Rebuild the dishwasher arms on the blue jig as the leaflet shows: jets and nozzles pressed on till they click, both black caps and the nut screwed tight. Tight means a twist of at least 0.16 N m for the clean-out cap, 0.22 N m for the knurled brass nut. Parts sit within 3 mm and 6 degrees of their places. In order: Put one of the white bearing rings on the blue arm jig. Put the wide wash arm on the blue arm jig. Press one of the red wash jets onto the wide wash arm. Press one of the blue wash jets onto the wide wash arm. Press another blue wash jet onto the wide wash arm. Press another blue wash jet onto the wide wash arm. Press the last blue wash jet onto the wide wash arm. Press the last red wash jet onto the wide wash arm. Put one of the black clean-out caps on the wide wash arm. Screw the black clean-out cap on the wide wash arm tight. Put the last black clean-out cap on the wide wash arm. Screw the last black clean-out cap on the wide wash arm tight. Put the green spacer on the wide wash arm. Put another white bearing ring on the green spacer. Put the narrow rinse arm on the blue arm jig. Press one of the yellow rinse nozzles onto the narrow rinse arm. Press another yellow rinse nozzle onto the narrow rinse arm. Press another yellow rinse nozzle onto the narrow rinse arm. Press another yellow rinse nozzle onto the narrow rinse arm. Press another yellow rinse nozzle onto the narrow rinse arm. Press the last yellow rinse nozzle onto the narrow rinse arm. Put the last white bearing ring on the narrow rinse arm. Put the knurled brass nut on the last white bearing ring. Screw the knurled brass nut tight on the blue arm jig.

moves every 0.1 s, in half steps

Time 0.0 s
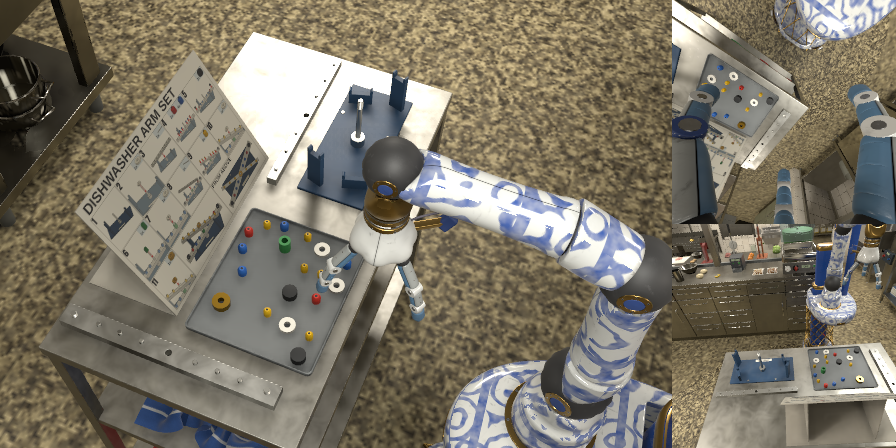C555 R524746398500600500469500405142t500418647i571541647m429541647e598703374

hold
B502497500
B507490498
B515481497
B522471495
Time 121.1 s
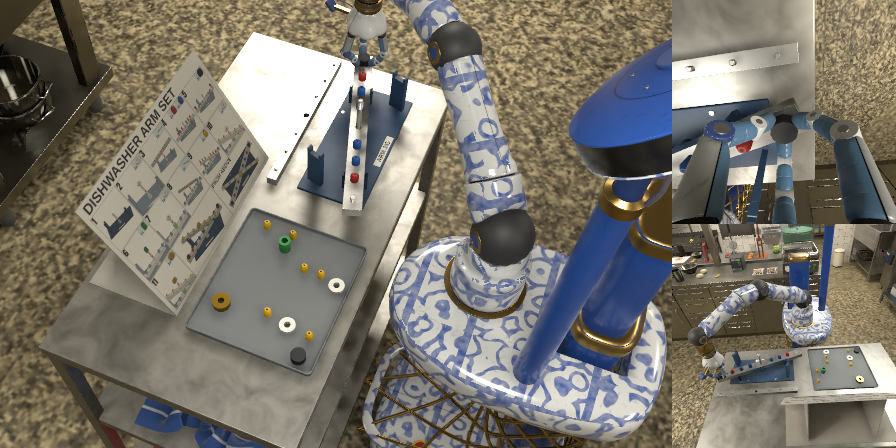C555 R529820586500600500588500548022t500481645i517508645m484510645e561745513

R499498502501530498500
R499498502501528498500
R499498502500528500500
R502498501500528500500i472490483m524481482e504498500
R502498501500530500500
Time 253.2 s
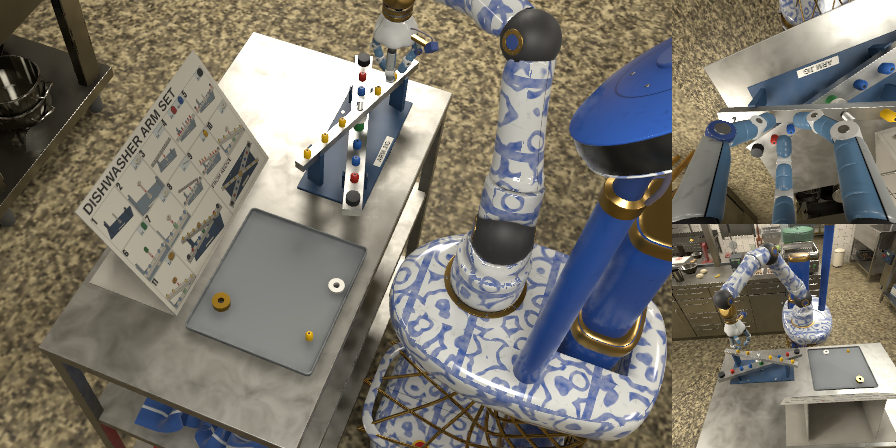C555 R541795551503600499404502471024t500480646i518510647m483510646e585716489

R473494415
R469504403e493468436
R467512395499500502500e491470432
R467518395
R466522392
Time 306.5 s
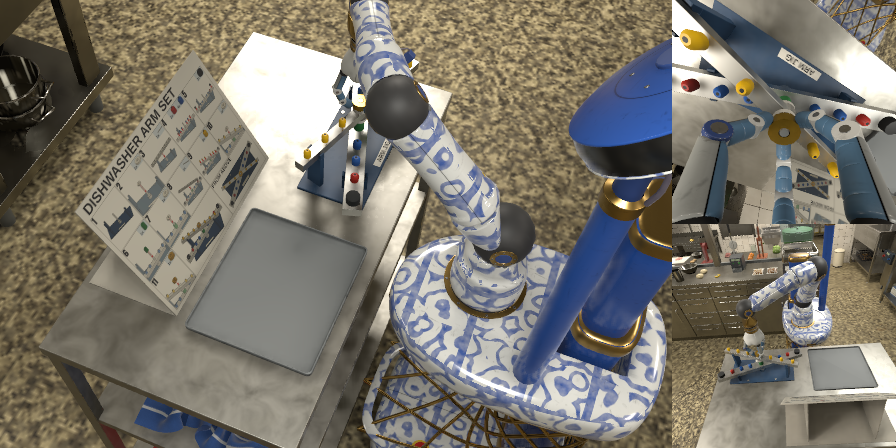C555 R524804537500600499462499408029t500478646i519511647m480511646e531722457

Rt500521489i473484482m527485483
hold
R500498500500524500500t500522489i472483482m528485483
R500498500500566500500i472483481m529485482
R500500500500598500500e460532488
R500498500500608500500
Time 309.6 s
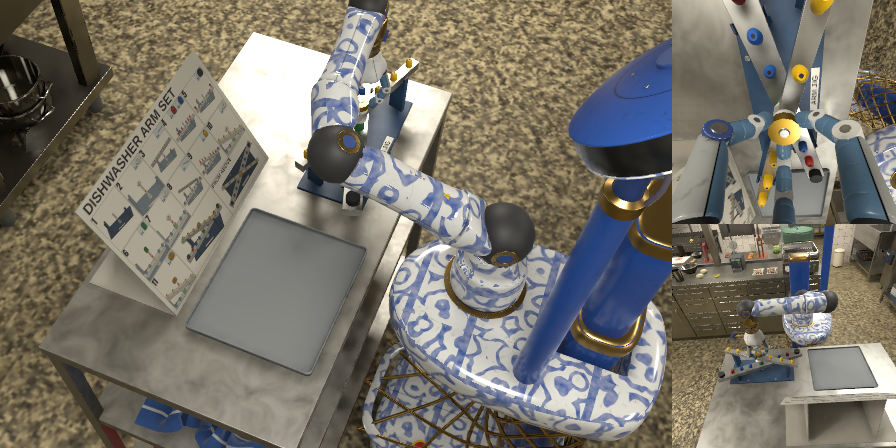C555 R524804537500600500555500417029t500478646i519511647m480511646e508750457

R502498501500544500500t500499500i501501500m499500500
R502498501500488500500t500499499i501501499m499500499
R500498500500434500500t500498499i501501499m499501499
R501498498500400500500t500494500i505503500m496503500
R501498498500390500500m496504500e517466494
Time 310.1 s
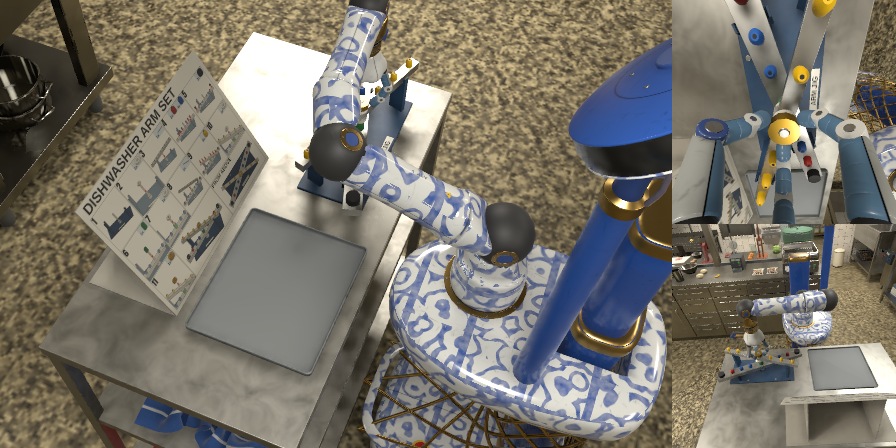C555 R524804537500600500565500424037t500474646i523513646m477513646e510747456

R500500500500388500500m497502500
R499500502500388500500
R500500500502390501500
R500498500502388501500
R498498499501390498500
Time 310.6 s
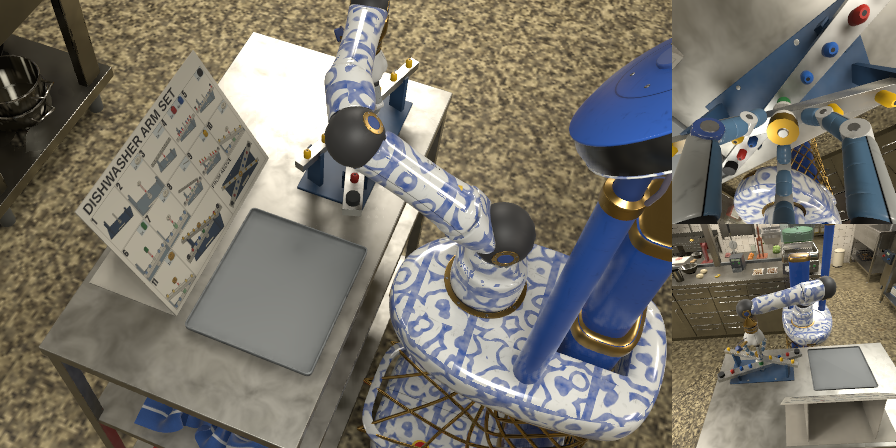C555 R524804537500600499599500515044t500470646i526515647m474515646e516737455

R500498500501388498500
R500500500500388500500e530466501
R500500500499390502500
R500500500500390500500
R500498500502390501500
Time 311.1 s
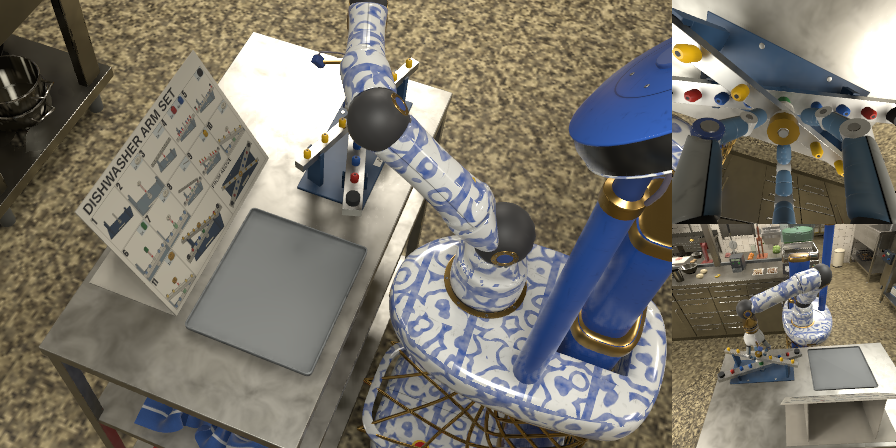C555 R524804537500600499539500592044t500470646i526515647m474515646e525727456

R500498500502390501500
R500498500500392500500e525480505
R500500500500390500500e508494502
R500500500500390500500e500500500
R502500501500388500500e498500499
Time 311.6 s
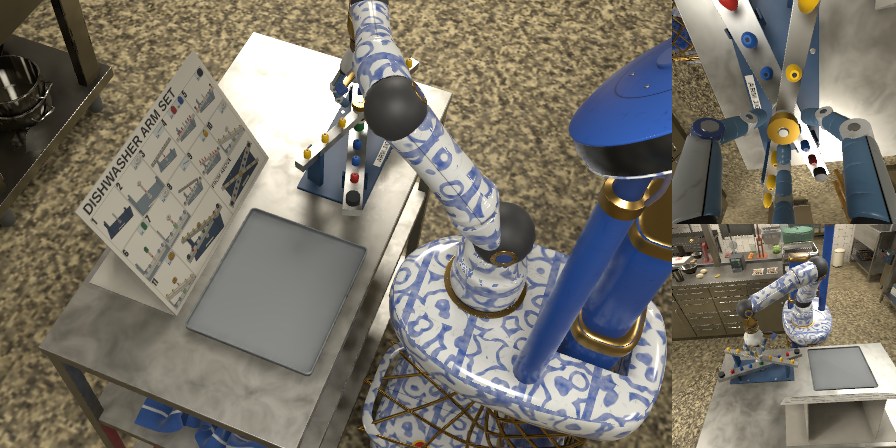C555 R524804537500600500451500587044t500470646i526515647m474515646e530723457

R502500501500390500500e498500499
R500500500500390500500e498500499
R500500500500390500500e499500497
R500500500500390500500t500504500i495497500m504498500e499500497
R500500500503390499500e499502497
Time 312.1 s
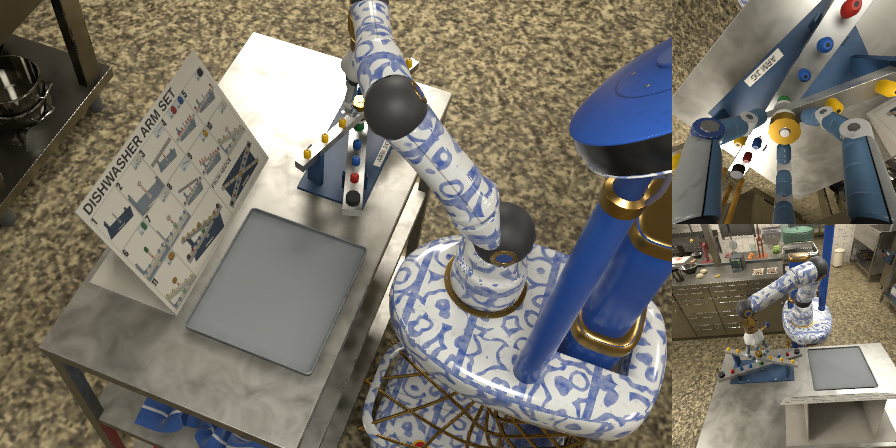C555 R524804537500600499400500494043t500471646i525514647m474515646e530723457

R500500500502412501500t500504500m504498500e499502497
R501500498500456500500t500504500i495497500m504498500
Rt500504500i495497500m504498500
Rt500504500i499500500m501499500
R500500500500500500500t500499500i498499499
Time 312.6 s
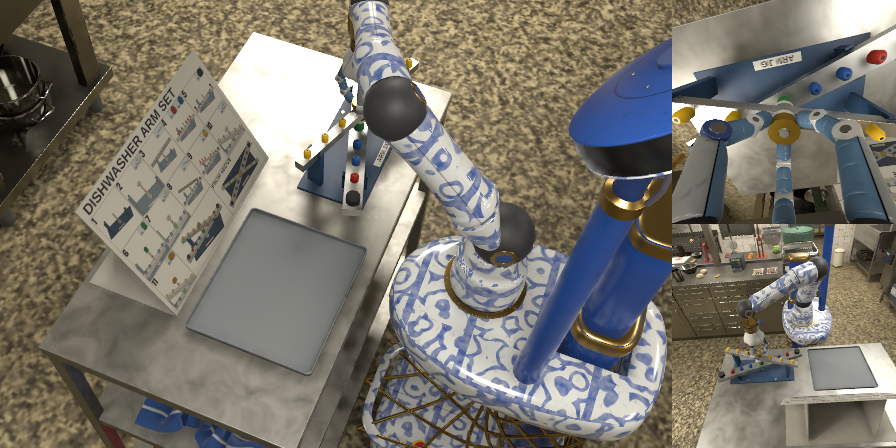C555 R524804537500600500410500456033t500477647i520512647m478513647e530723457

Rt500508497i487492494m512493495
Rt500517492i476486487m523487488
R500500500500524500500t500523488i470482480m529484481
R502500501500568500500m529485482
R500500500500600500500m528485482
R500500500500612500500i471484481m527485483
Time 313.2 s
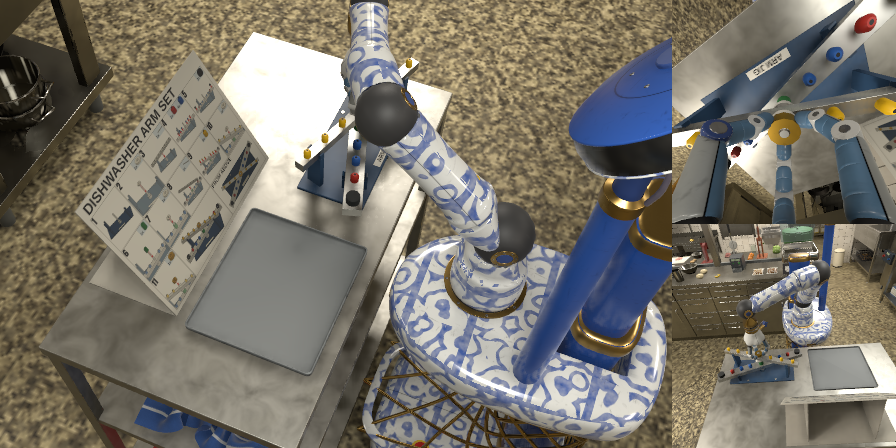C555 R524804537500600500400500496028t500479645i519510647m481511646e526726456

R500498500500612500500i470484480
R500498500500610500500
R500498500500610500500e463542499
R500498500500612500500
R500498500500614500500
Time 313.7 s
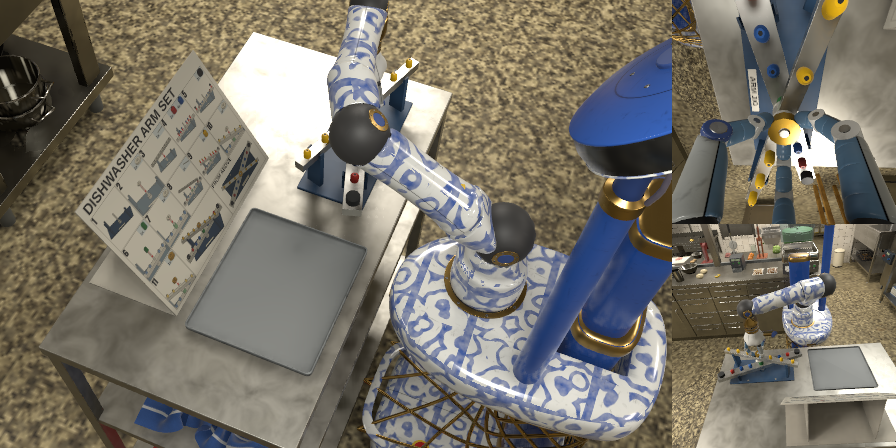C555 R524804537500600500445500584028t500478646i519511647m480511646e516737455

R502498501500610500500e472540504
R502498501500612500500
R502498501500612500500e474542508
R502498501499612502500
R501498503499612502500
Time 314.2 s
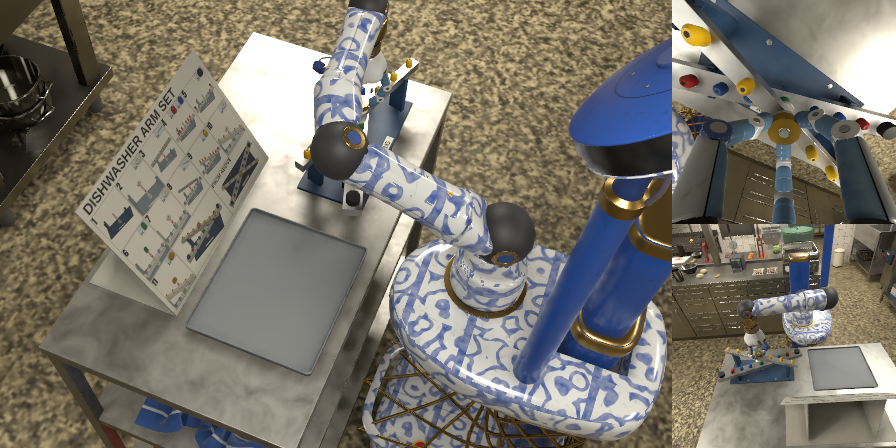C555 R524804536500600500543500590028t500478646i519511647m480511646e510747456

R502498501500612500500e494514503
R502498501498612499500e499502502
R502498501500588500500e506490501
R502498501500544500500
hold
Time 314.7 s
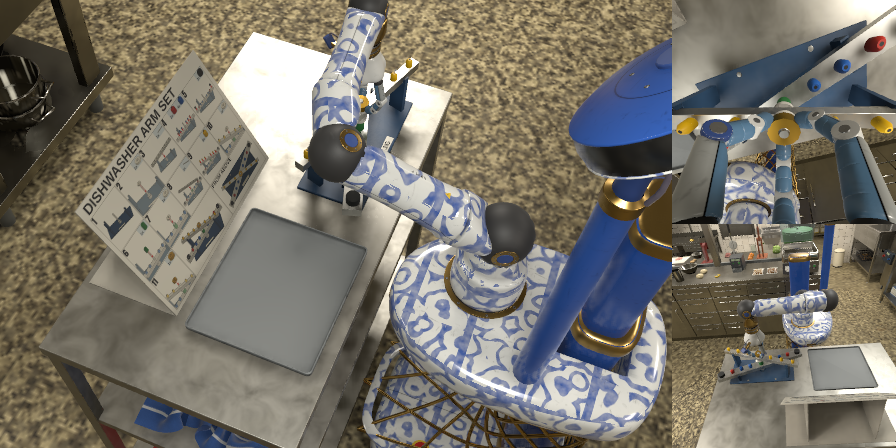C555 R524804536500600500595500532028t500478646i519511646m480511646e509748456

hold
R502498501500512500500
R502498501500524500500
R502498501500528500500
R502498501500528500500
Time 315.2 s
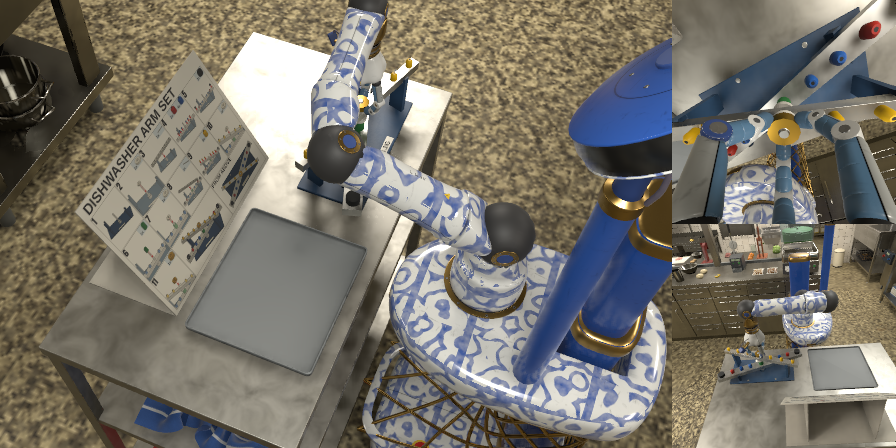C555 R524804536500600500598500518028t500478646i519511646m480511646e509749456

R502498501500528500500m528487483
R502498501500528500500e503494502
R502498501499530502500e507484500
R502498501499530502500
R502498501500528500500
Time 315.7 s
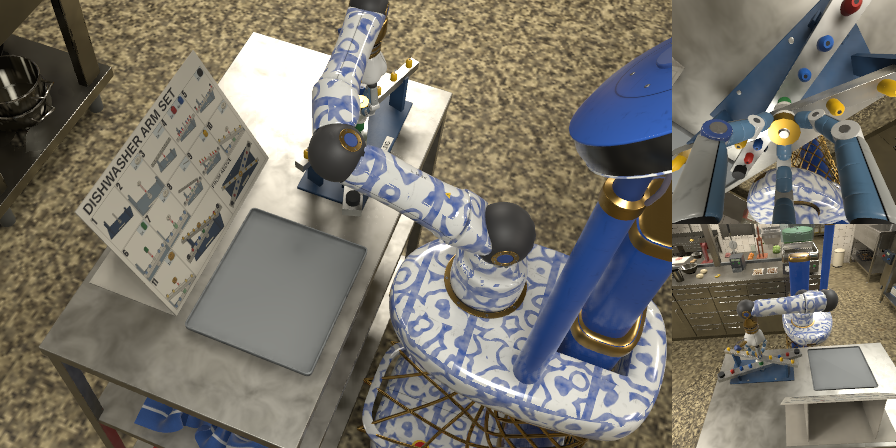C555 R524804536500600499600500491028t500478646i519510646m480511646e509748456

R502498501500528500500
R502498501500528500500
R502498501500530500500
R502498501500530500500e504494500
R502498501500530500500e510482499
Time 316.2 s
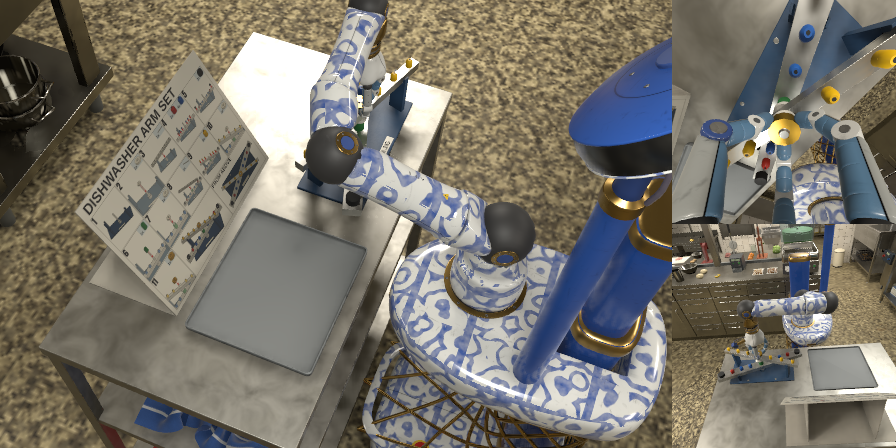C555 R524804536500600500594500465028t500478646i519511646m480511646e508750456

R502498501500528500500
R502498501500528500500
R502498501500528500500
R502498501500530500500
R502498501500530500500
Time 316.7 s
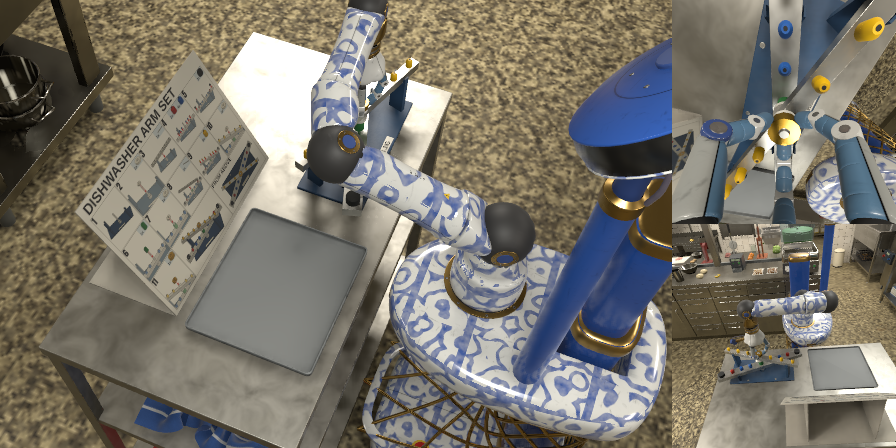C555 R524804537500600500581500442028t500479646i519511646m480511646e508750456

R502498501500528500500e503494499
R502498501500528500500e508484498
R502498501500528500500
R502498501500530500500
R502498501500530500500
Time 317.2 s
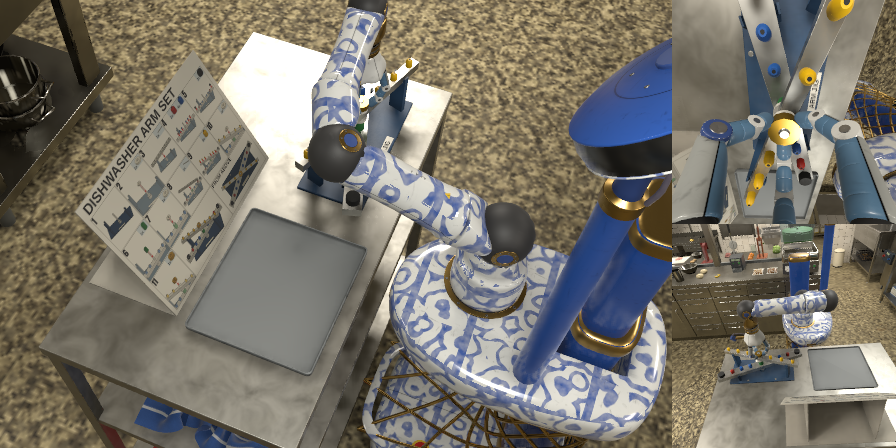C555 R524804537500600500563499422028t500479645i519511646m480511646e509749456

R502498501500528500500
R502498501500528500500
R502498501500530500500
R502498501502528501500
R502496501502516501500
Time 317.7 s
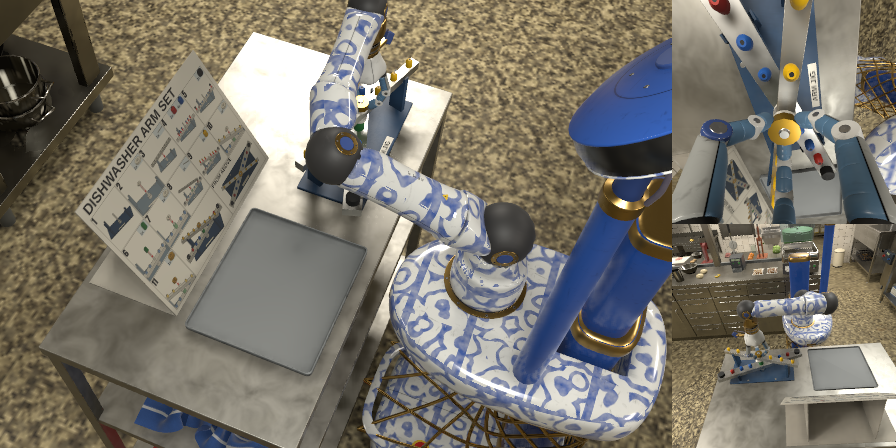C555 R524804537500600500542499409028t500479645i519511646m480511646e508751457

R502496501500506500500
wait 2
Rt500516493i477488487m522489489
Rt500506498i491496497m508496497
Rt500499500i501500500m499500500
R502498501t500499500i501500500m499500500
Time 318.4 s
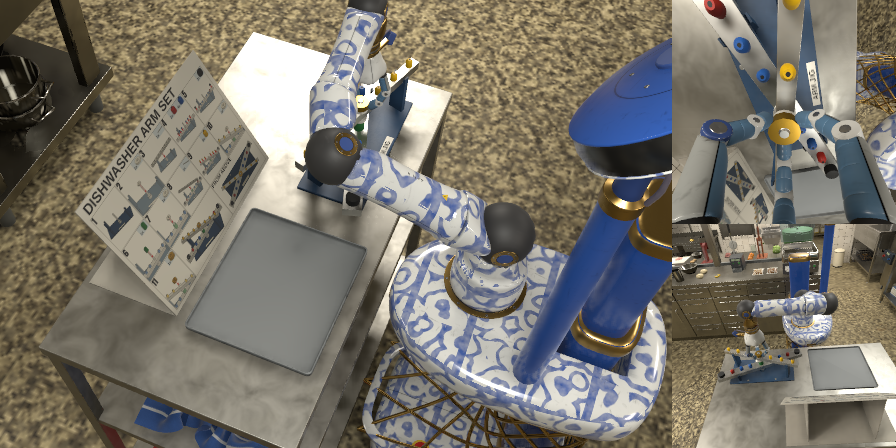C555 R524804537500600500538500407032t500477646i520512647m479512647e508751457

Rt500498499i501501499m499501499
Rt500498499i501501499m499501499
Rt500495500i505503500m497502500
Rm496502500
Ri504502500m497502500
Rt500498501m499501500
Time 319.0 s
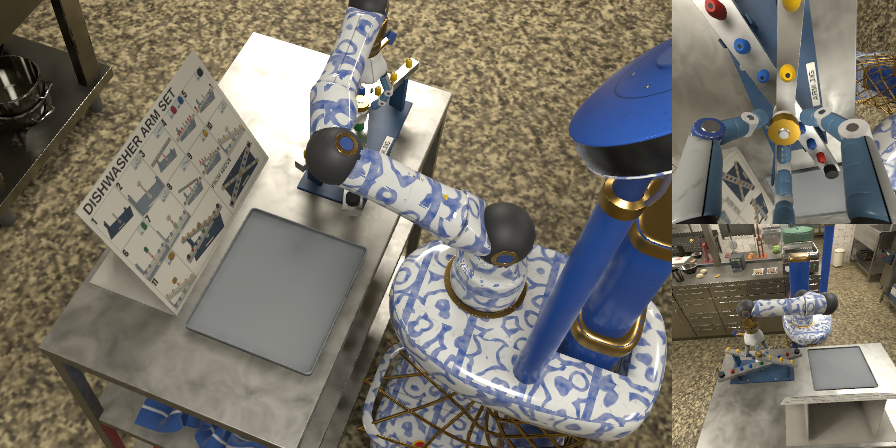C555 R524804537500600500538500407043t500471646i525515647m474515646e508751457

hold
hold
R500498500500494500500
R500498500500462500500
R500498500500428500500
R500498500500412500500e515472495
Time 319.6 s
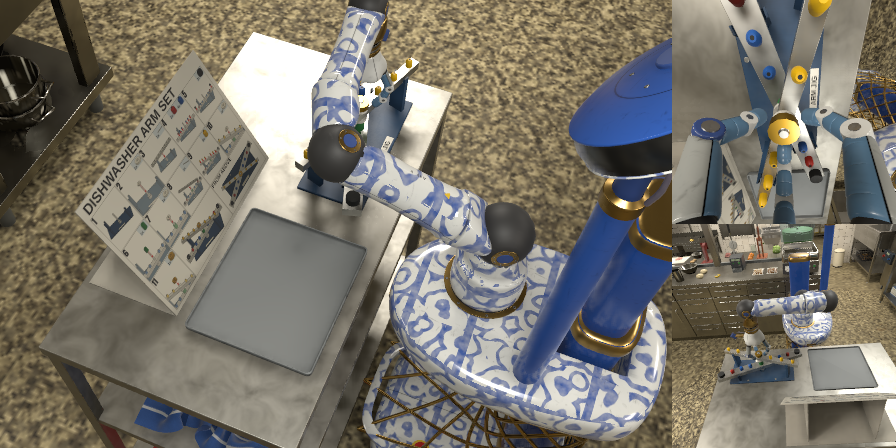C555 R524804537500600500561500421044t500470647i526515646m474515646e509748456

R500500500500408500500
R500500500500408500500
R501498498500406500500
R501498498500408500500e518470497
R498500499500408500500t500503500i498499500m502499500
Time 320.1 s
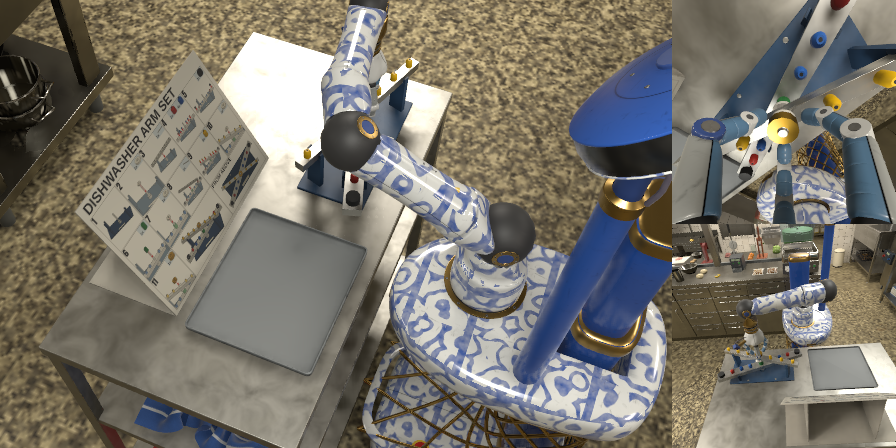C555 R524804537500600499600500494044t500470647i526515646m474515646e514740455

R500500500502408501500t500505500i496498500m503498500
R500500500502414501500t500505500i496498500m503498500
R500500500500446500500t500505500i496498500m503498500
R500500500500480500500t500505500i496498500m503498500
R500500500t500501500i496498500m503498500
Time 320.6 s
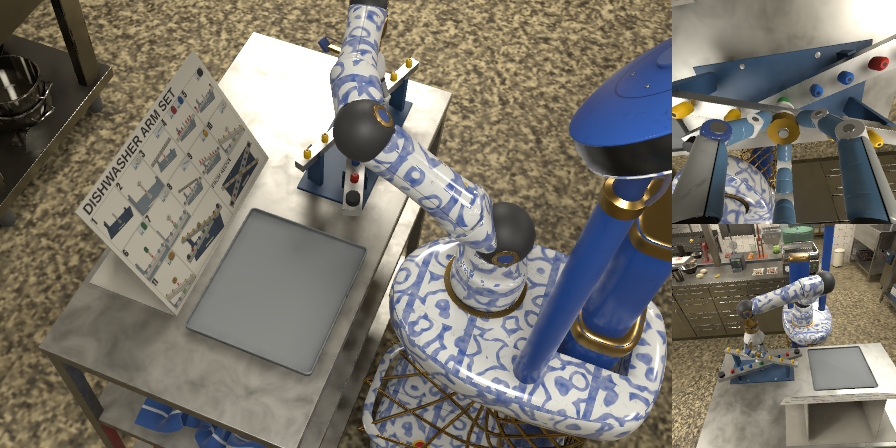C555 R524804537500600500587500550033t500477647i521512647m478513646e519734455

Ri496498500m504498500
Rt500506498i494496498m505497498
Rt500516493i484490491m516491492
R500500500500502500500t500524488i474485483m525485484
R500500500500512500500t500525487i473484481m527484482
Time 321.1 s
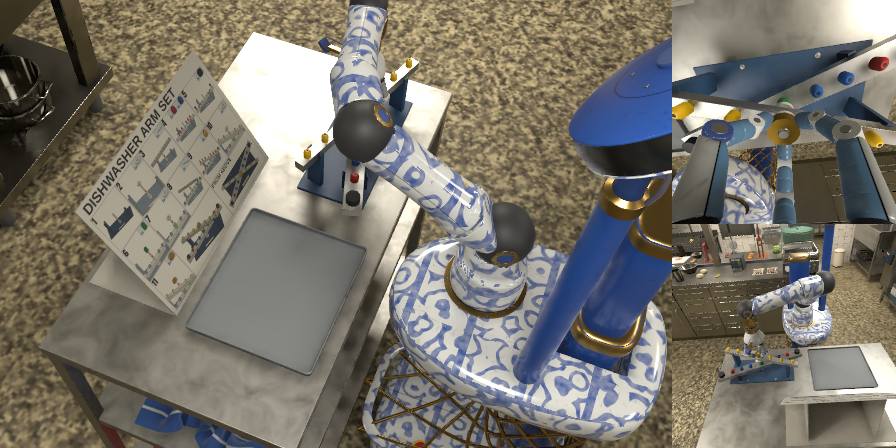C555 R524804537500600500587500549028t500478646i519511646m481512646e519734455

R502498501500524500500t500524488i474484482m526483483
R502498501500530500500
R502498501500532500500m525483484
R500498500500532500500t500523488
R500498500500532500500
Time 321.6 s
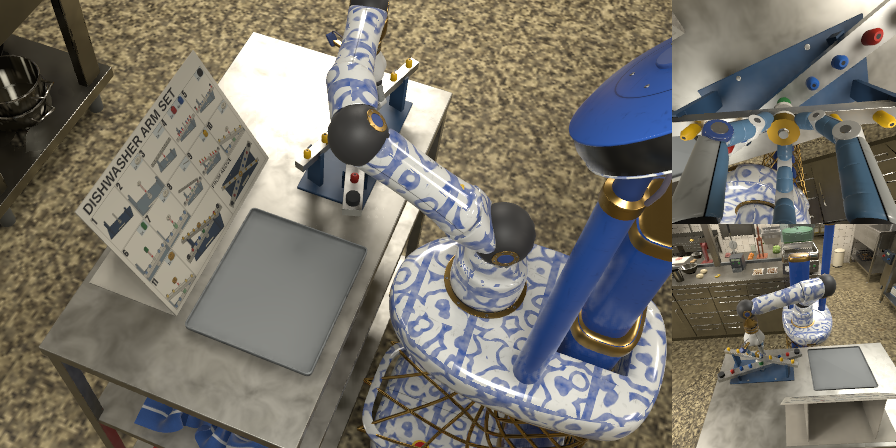C555 R524804537500600500597500526028t500479646i518511646m481512645e517736455

R500498500500532500500
R500498500500530500500
R502498501500530500500
R502498501500532500500
R500498500498532499500e487518502
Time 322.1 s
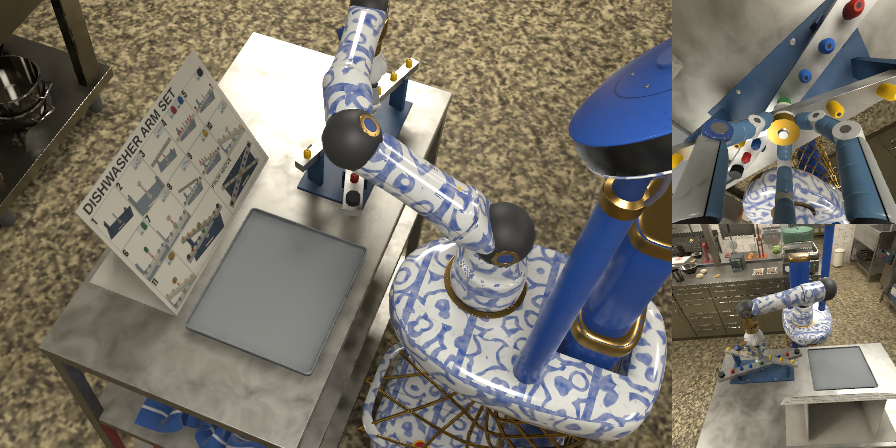C555 R524804537500600500600500494028t500478646i518511646m481512645e515739455

R500498500498532499500
R500498500500530500500
R500498500500528500500i475483483m525482484
R500498500500518500500
hold
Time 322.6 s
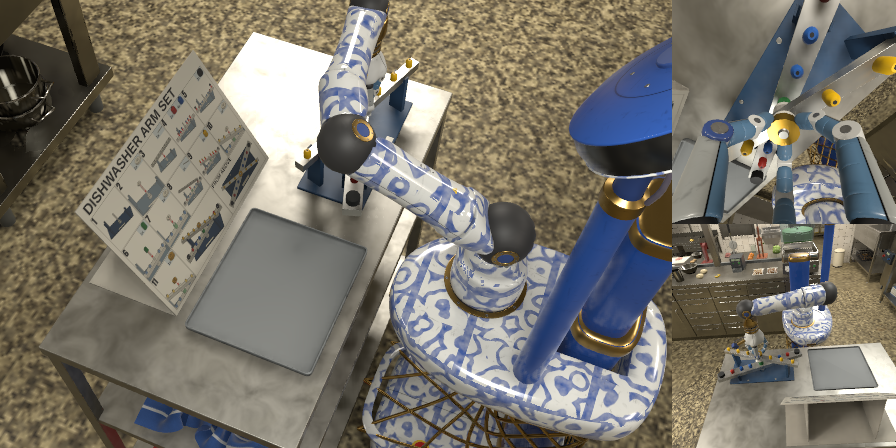C555 R524804537500600500596500472028t500479646i518511646m481512646e512742456

hold
Rt500518491i480486488m519486488
Rt500506498i493495497m507495497
Rt500499500i501500500m499500500
Rt500499500i501501500m499501500
Rt500498500i501501500m499501500
Rt500498500i501501500m499501500
Rt500495500i504502500m496502500
Rt500495500i505502500m495502500
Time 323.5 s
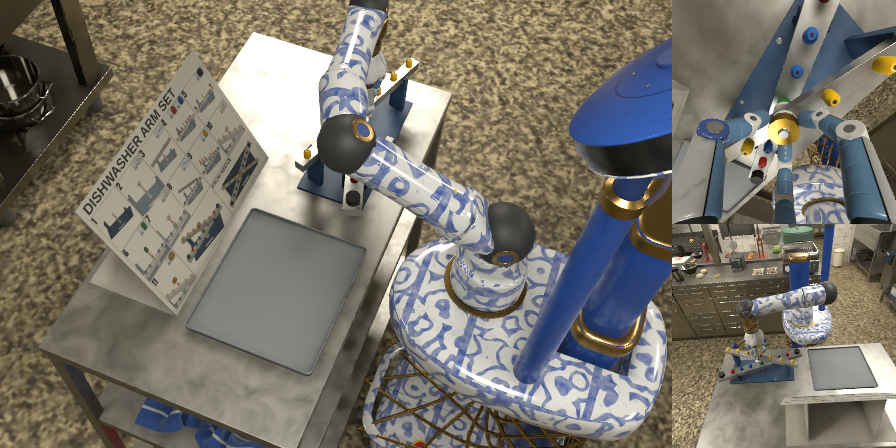C555 R524804537500600500596500473038t500473647i522514646m477515646e512742456

Rm497501500
hold
hold
Ri501500500
R500498500500494500500
R500498500500456500500
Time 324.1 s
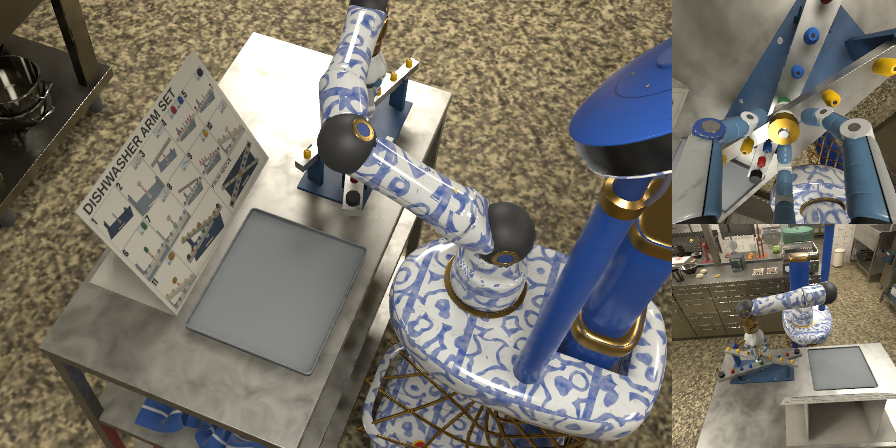C555 R524804537500600500597500478044t500470647i526515647m475515646e513742456

R500498500500416500500t500503500i498499500m501499500
R501498498500396500500t500505500i496498500m503497500
R500498500502398501500t500505500
R500500500502434501500t500505500i496497500m503498500
Rt500505500i496497500m504498500
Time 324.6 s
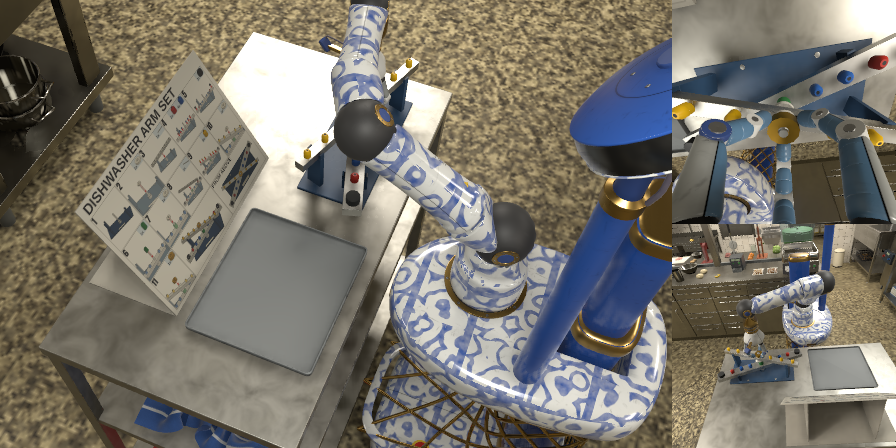C555 R524804537499600500587501550034t500476647i522512647m478513646e519733455

Rt500501500i496497500
Ri499500500m501500501
Rt500510496i489494495m510494496
Rt500519491i479488488m520488489
R500500500500502500500t500525487i472483481m528484481
R502500501500512500500m527484482
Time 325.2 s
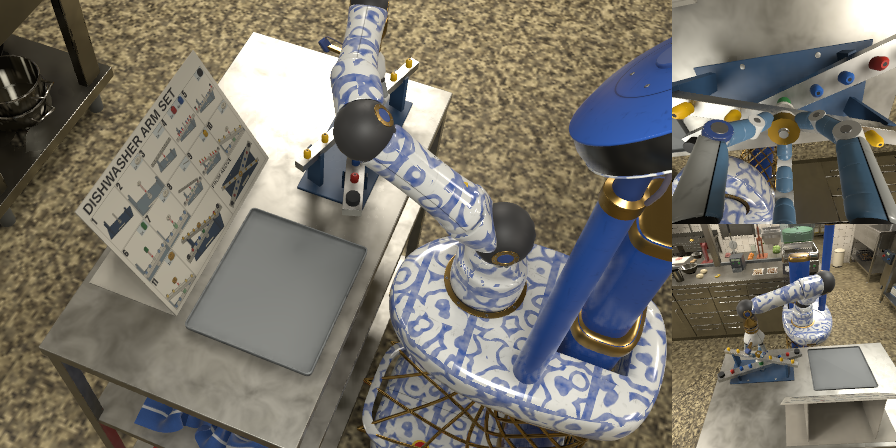C555 R524804537500600500588501548028t500479646i519511646m481512646e519733455

R502500501500524500500m526484483
R500498500500530500500i474484483m525483484
R500498500501532498500e487518499
R500498500500532500500
R502498501500530500500
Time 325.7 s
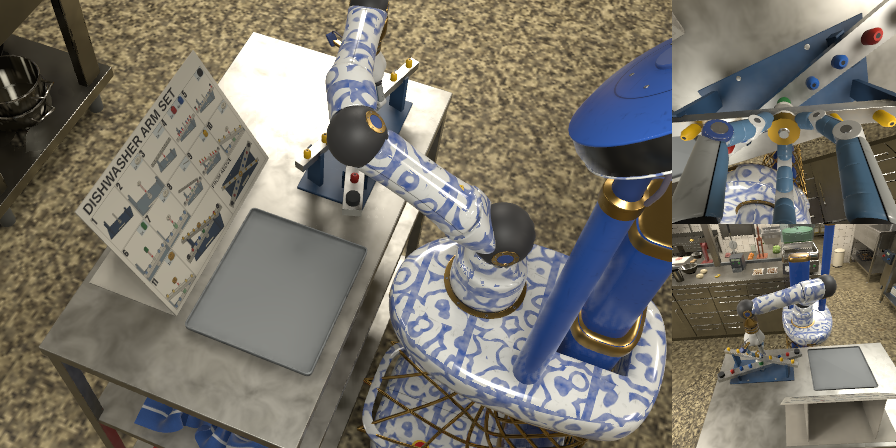C555 R524804537499600500597501523028t500479646i519511646m481512646e516737455

R502498501498530499500
R500498500500532500500
R500498500500532500500
R502498501500530500500
R502498501500530500500
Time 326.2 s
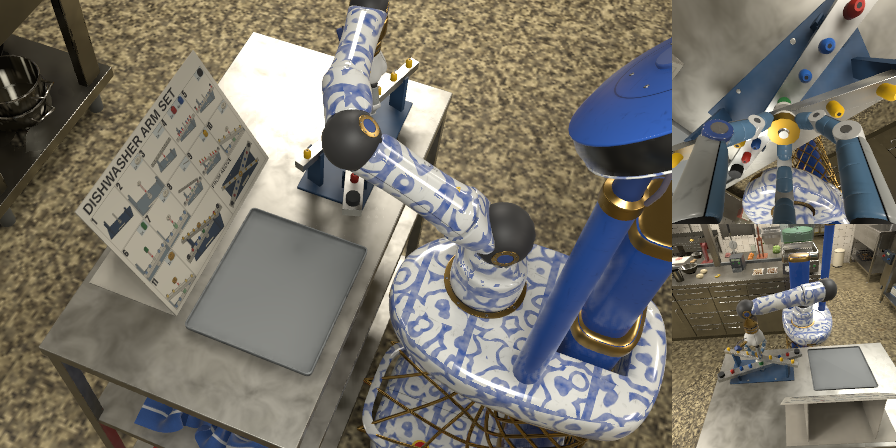C555 R524804537500600500600500497028t500479646i518511646m481512646e514739455

R500498500500532500500
R500498500500532500500i475483483m525482483
R500498500500528500500
R500498500500518500500
hold
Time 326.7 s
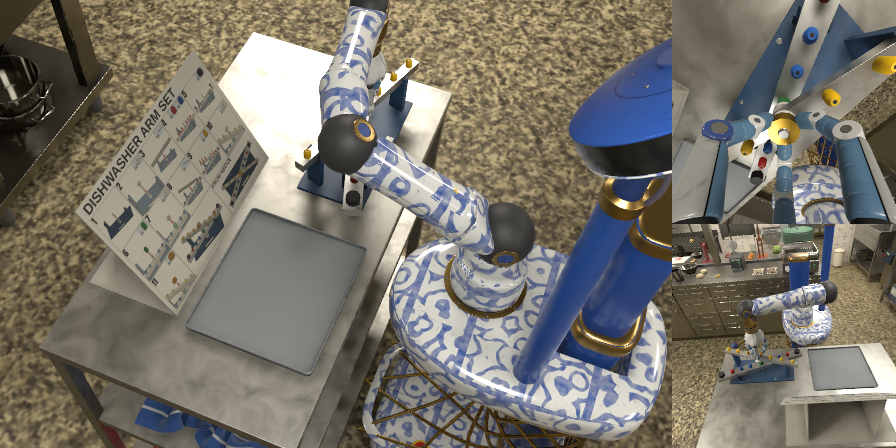C555 R524804537500600500596500473028t500479646i518511646m481512646e513742455

hold
Rt500518492i480486488m519486488
Rt500506498i493495497m507495497
Rt500499500i501500500m499500500
Rt500499500i501501500m499501500
Rt500499500i501501500m499501500
Rt500498500i501501500m499501500
Rt500495500i504502500m496502500
Rt500494500i505502500m496502500
Rt500496500m497501500
